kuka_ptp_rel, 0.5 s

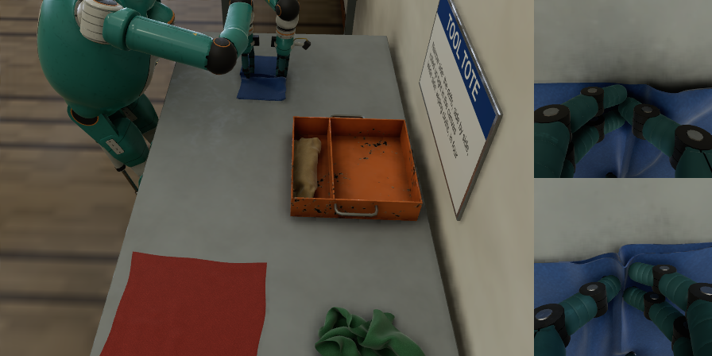R joints 92 35 -73 105 75 -89 2, 424 -3 18, 6 -1 -100, 5 100 -1, 3, tips 0 -11 146, 12 12 146, -12 7 148. L joints 97 25 -73 66 -94 88 -32, 535 -10 18, -7 0 -100, -6 -100 1, 0, tips 0 5 146, 12 -5 146, -12 -5 147. Torso joints 440. Base. Camera 546 -1487 1022, -3 70 -71, 100 4 0

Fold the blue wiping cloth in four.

R: PTP_REL {A1 0.10, A2 0.04, A3 0.18, A4 0.05, A5 0.10, A6 -0.05, A7 0.01}
R: GRIP(0.0)
R: SET_thumb({thumb_x 0.0, thumb_y 8.0, thumb_z -2.9})
R: SET_index({index_x 0.0, index_y -5.5, index_z -1.9})
R: SET_middle({middle_x 0.0, middle_y -2.6, middle_z -2.5})
L: PTP_REL {A1 0.04, A2 0.08, A3 0.03, A4 0.16, A5 0.03, A6 0.05, A7 0.10}
L: SET_thumb({thumb_x 0.0, thumb_y -26.9, thumb_z -18.7})
L: SET_index({index_x 0.0, index_y 21.4, index_z -12.5})
L: SET_middle({middle_x 0.0, middle_y 21.4, middle_z -12.7})
